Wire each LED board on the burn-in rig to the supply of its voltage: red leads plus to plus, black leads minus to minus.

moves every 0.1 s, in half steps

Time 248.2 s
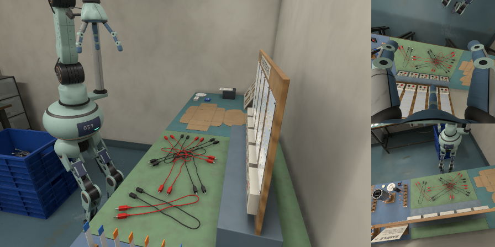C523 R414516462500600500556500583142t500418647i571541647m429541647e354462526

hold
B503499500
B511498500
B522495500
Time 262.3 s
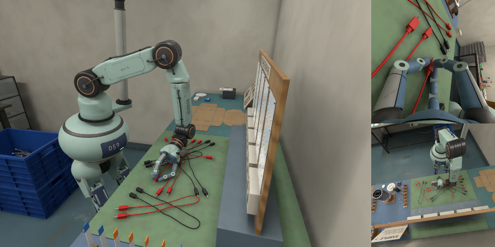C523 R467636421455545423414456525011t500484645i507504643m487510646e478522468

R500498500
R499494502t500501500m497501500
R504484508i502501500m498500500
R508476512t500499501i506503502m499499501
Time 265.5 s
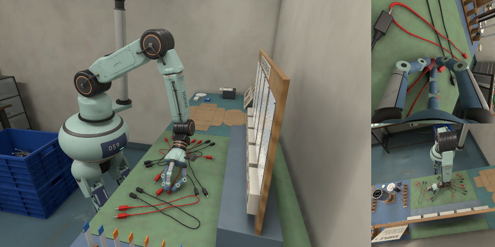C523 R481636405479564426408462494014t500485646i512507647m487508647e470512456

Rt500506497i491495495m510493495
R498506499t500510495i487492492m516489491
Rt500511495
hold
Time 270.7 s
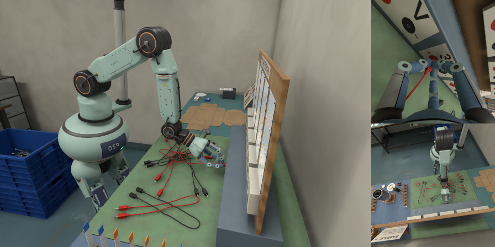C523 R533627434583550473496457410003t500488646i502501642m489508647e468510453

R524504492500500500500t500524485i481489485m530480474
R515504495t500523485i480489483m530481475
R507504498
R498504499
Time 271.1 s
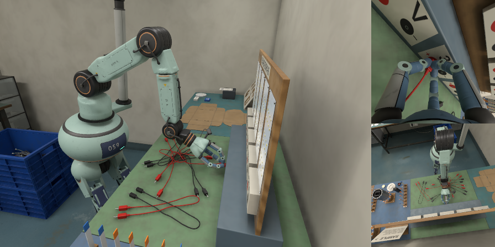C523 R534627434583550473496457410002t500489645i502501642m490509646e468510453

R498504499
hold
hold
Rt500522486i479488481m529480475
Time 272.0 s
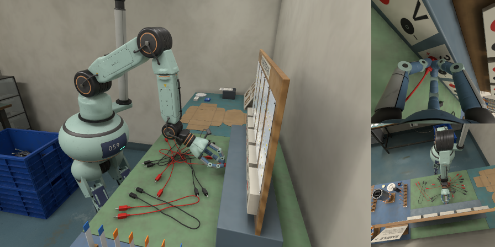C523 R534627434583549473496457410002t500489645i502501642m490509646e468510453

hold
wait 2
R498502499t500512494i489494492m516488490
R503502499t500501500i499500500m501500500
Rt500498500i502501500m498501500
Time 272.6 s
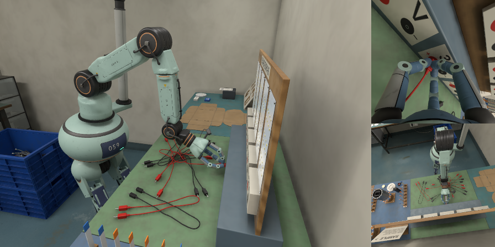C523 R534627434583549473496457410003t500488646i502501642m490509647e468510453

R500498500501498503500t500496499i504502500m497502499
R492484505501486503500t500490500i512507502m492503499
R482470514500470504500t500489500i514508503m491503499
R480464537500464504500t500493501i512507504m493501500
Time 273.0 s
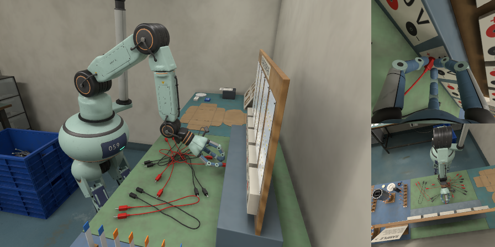C523 R532624436584551483507457410021t500479646i511506643m483512646e465506450

R484466560500464504500t500498501i508505503
R486482576500462506500m499499501
R487498585502462507500t500504500i499500501m503497500
R485508586502462507500t500504500m504497500
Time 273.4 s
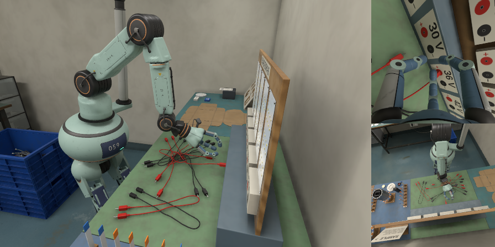C523 R529620452584555505533458415029t500477647i518511646m480512647e461500452

R482516587500462506500t500504499i496498499m504497498
R480520587499460504500t500510496i488493494m512493494
R479520584500462504500t500503499i496498499m504498499
R481518580500462506500t500506498i493495497m508496497
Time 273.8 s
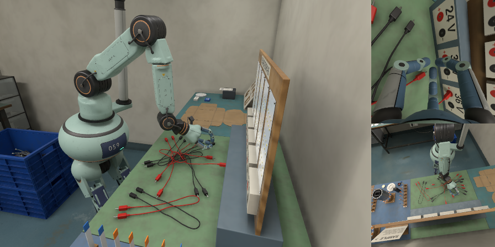C523 R524624471577558528557459428010t500486644i510506643m489506643e463501455

R483518573498462506500t500495502i506503503m495503503
R490518554498462506500i506503503m495503503
R496516533498464506500t500495502
R499510515499478504500
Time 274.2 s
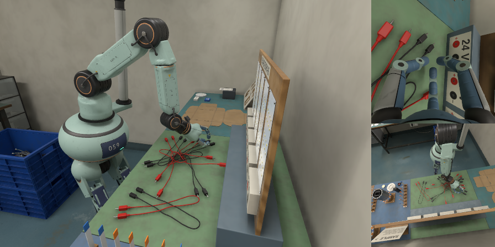C523 R521628484564562546576461448020t500481646i515509646m485509646e465503457

R500504504
R499500502500498500500
R500500500
hold
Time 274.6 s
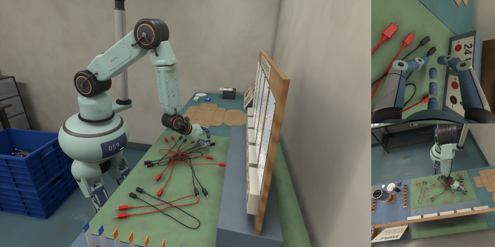C523 R521628485562562548578461450022t500481646i516509647m484509647e466503457

R503500503
R516506519502504501500
R530514533502506501500
R530524533
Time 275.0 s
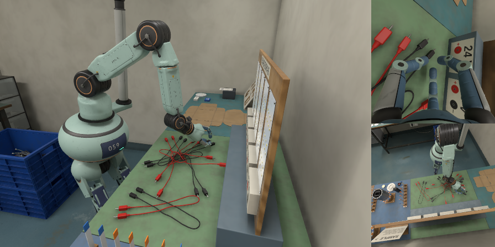C523 R524629488563562547577462448022t500481646i516509647m484509647e468505460

R524530522
R517526513
R514518509
R512512509
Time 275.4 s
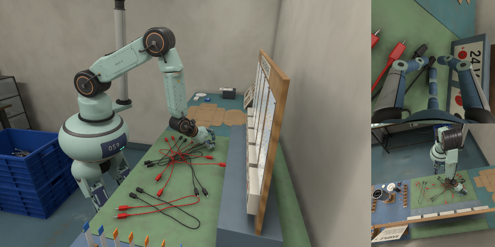C523 R529635492563562547576462448022t500481646i516509647m484509647e472511462

R509506505t500505500i495497500m505497500
R504504501
R502506501
R502506501t500499500m501499499
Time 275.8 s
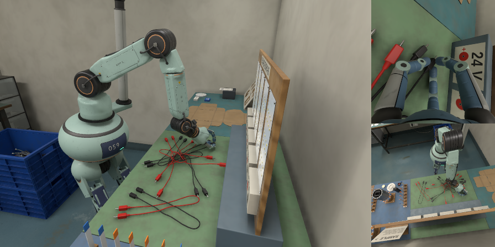C523 R530636493563562547576462448014t500485646i513507647m487508647e473512463

R502508501t500503498i495497497m506495496
Rt500506497i490495494m511492493
Rt500509496i488493492m514490491
Rm513490492
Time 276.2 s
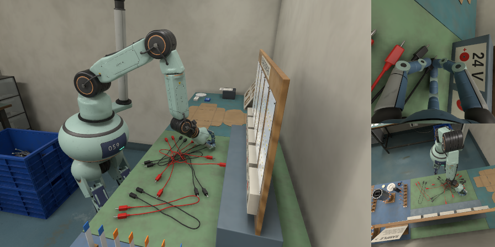C523 R530636493563562547576462448007t500487645i506504643m489509646e473512463

R501504498i493496496m512489492
R501498498
R499490497
R495478496t500506497i496498498m509490494
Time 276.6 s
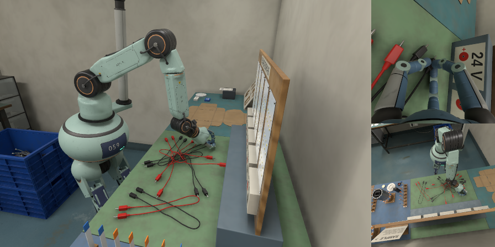C523 R530636493563562547576462448005t500487645i504502642m489508646e472511463

R493472495t500505498i500501500m507491495
R495482496
hold
hold
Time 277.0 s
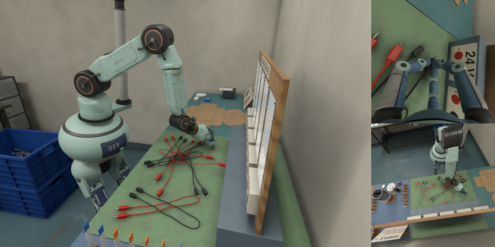C523 R529632492563562547576462448006t500486646i504503642m489508646e470508463

hold
R502494501503514499500t500508497i498498499m509489494
R504490501503528497500t500514493i491494494m516486488
R509490499504534495500t500516491i488493492m519484486
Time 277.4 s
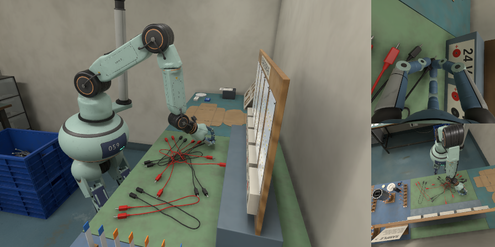C523 R530631492568561541570462440005t500486646i504502642m489507646e470507465

R512494496502534494500t500517491m520483485
R515496495503536493500
R516498497503536493500t500519489i488493491m522481482
R518496498500534494500t500521487i485491488m525480479
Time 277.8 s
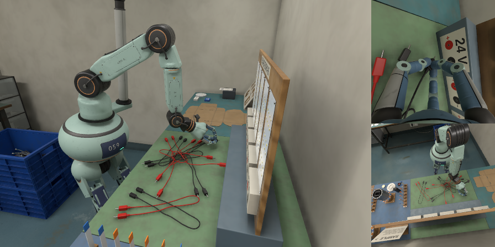C523 R533630490579556523550461423003t500487646i502502641m489507646e472508472

R518492496500534494500t500523486i483490486m527478476
R519492494501534492500
R521492495501534492500
R520494497498536493500
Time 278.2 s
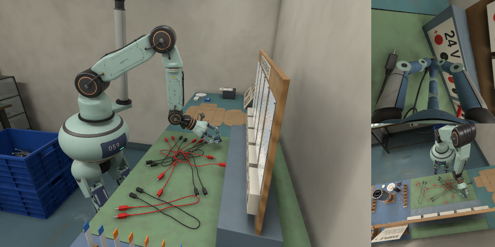C523 R537628488585552503528459413003t500487645i502501641m489507646e474508480

R518496498498536493500
R513500499498534493500
R511500500498532493500t499523485i485491487m527477475
R507500503500522496500
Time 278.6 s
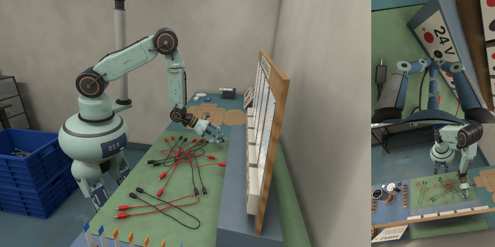C523 R540627487586549483506458409003t500487645i502501641m489507646e475511490

hold
R502500501t499521487i488493491m525478478
Rt499517491i494496496m519480484
Rt499517490
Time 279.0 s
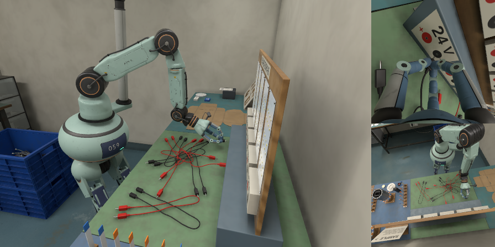C523 R541627487585547477499458409003t500487645i502501641m489507646e475512492

Rt499517490m519480483
Rt499518490
hold
R505500498498504499500
R513500494499508497500t499518490i495497497m520479483
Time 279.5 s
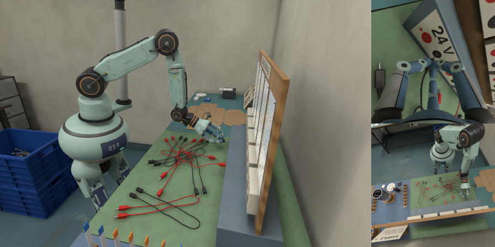C523 R541627487585547476498457410003t500487645i502501641m489507646e475512492

R515500495
R517500496
R519502494
R522504493t499518490i496497498m520479482
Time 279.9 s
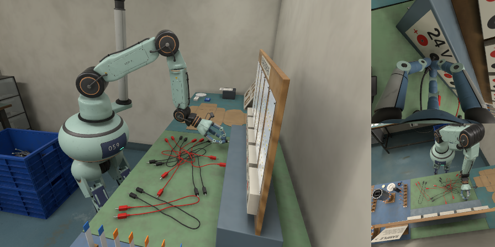C523 R544627486585546474496457410003t500487645i502501641m489506646e476513492

R526502493t499521488i493496496m523478479
R526502493t499523486i490495494m526477476
R526502495t499525483i488493491m528476472
R514504497t500523486i481489483m530483476
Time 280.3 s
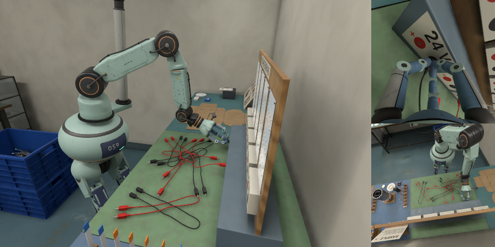C523 R547627485585547474496457410003t500487645i502501641m489506646e476513491

R507502498
R499502502
R497502501
hold
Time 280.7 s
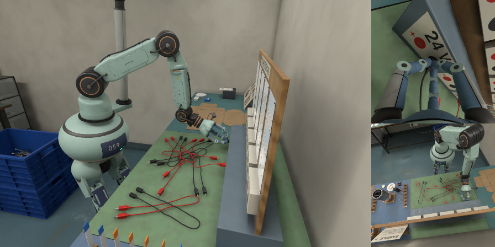C523 R546627485585546474496457410003t500488645i502502642m490508646e476513491

hold
R503502499t500512494i490494492m515489490
Rt500499500i499500500m500499500
Rt500498500i502501500m498501500
R500496500t500496500i504502500m497502500
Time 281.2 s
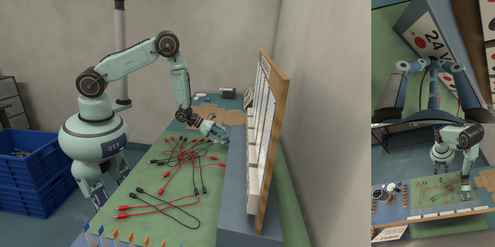C523 R546627485585546474496457410006t500486646i502502642m488509647e476513491

R487482495500498504500t500492500i512507502m493504499
R468466488501494509500t500490501i514508504m492503500
R448464468504492512500i512507504m494502500
R432472447504492512500t500498501i508504503
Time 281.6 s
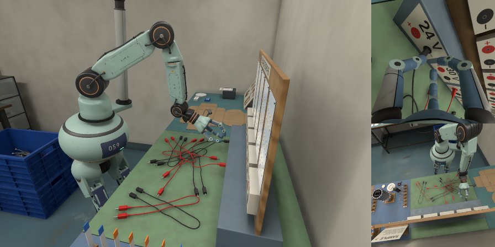C523 R538621480582552479503459409028t500476646i516510645m480512646e471504487

R426488436503492514500
R425504433503490514500t500505500i500499501m503498500
R427516434503490514500t500503499i498499499m503498499
R435524441501492513500t500510496i487493494m513492494
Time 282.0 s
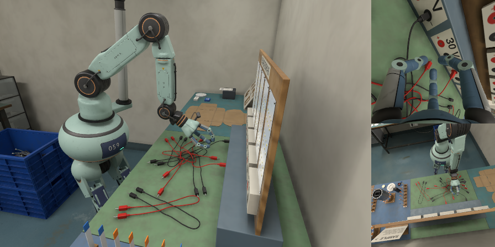C523 R523622468579560485512461409026t500479646i518510646m482511646e466498473

R454528457501494513500t500503499i496498499m503498499
R474528473501496509500t500509497i489494495m510494495
R488518487500498504500t500498501i502501502m498501502
Rt500505498i494496497m507496497
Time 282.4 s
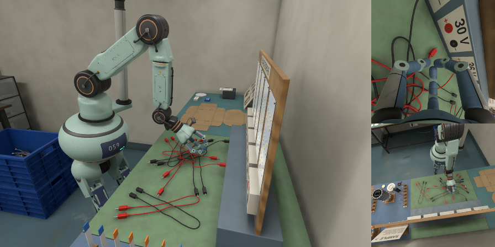C523 R516627461575565488518463409009t500485644i509505643m490506643e466499465

Rt500495503i508504504m493504504
hold
R504502500
R524510494501498498500
